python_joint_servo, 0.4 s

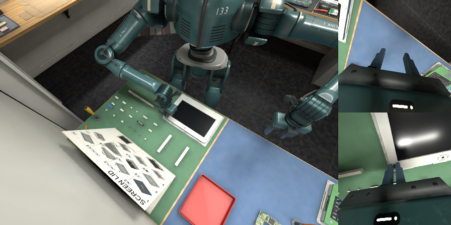R joints 66 31 -100 109 -118 77 -80, 355 -89 30, 0 0 -100, 30 95 0, 8. L joints 103 84 -114 115 -93 79 -147, 366 400 172, 0 0 -100, -4 100 0, 50. Torso joints 459. Base. Camera 719 87 802, -43 -19 -88, -33 94 -4
right.servo_j([1.149, 0.548, -1.738, 1.900, -2.051, 1.342, -1.392])
right.gripper.move(0.008)
left.servo_j([1.797, 1.459, -1.985, 2.003, -1.631, 1.387, -2.558])
left.gripper.move(0.050)
torso.move(0.459)
base.move(0.000, 0.000, 0.000)

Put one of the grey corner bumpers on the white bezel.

right.servo_j([1.147, 0.554, -1.736, 1.902, -2.049, 1.334, -1.397])
right.gripper.move(0.023)
